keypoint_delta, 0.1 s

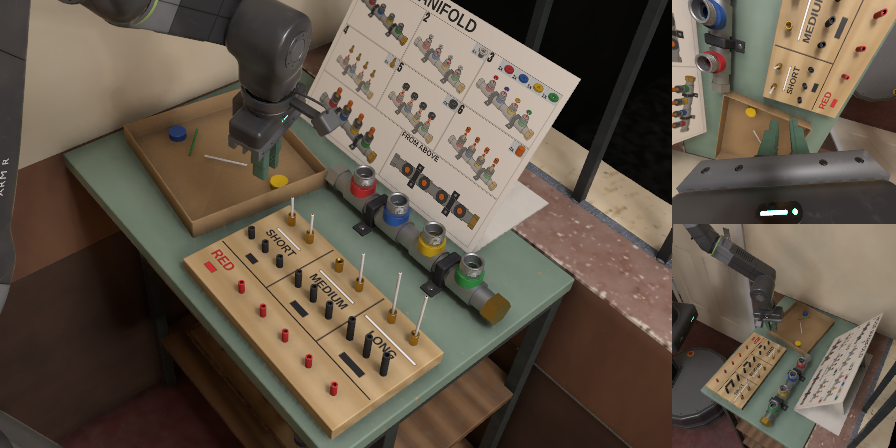R -51 700 787, -4 99 14, -49 10 -86, 15. Base. Camera 855, 5 72 70, 100 -7 0

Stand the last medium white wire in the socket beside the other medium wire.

R469509554518502486521501485 B500500500
